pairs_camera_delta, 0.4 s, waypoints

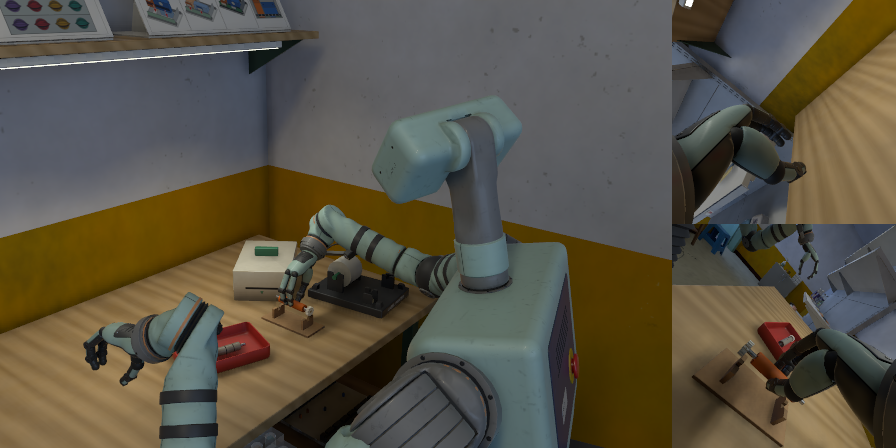R -96 173 1382, -19 97 12, -58 -1 -82, 13, tips 13 26 104, 17 51 105, 4 51 105. L -333 217 914, -40 79 47, 82 53 -19, 34, tips 13 -16 104, 18 -62 105, 4 -63 105. Base. Camera 1502, 1 -94 -35

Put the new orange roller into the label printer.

R: position x=+25 y=-52 z=-6 rotation rx=-0.7 ry=+8.3 rz=+4.6 grip=-12 thumb thumb_x=+1 thumb_y=+17 thumb_z=-6 index index_x=+0 index_y=-11 index_z=-4 middle middle_x=+0 middle_y=-7 middle_z=-3 | L: position x=+0 y=+0 z=+0 rotation rx=+0.2 ry=-0.1 rz=-0.1 grip=+1 thumb thumb_x=+0 thumb_y=+0 thumb_z=+0 index index_x=+0 index_y=+0 index_z=+0 middle middle_x=+0 middle_y=+1 middle_z=-1 | base forward=+0 left=+0 turn_left=+0.0
